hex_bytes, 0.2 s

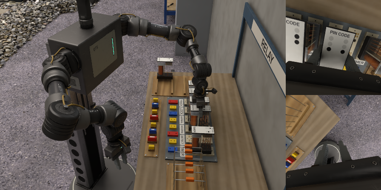R -121 989 829, 11 99 -10, -63 0 -78, 30. L 310 1102 1304, 10 99 -1, -9 0 -100, 56. Base. Camera 1255, -2 60 80, 100 3 0

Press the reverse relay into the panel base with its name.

800800800800800800BA37EB8018C780080080097C800800800
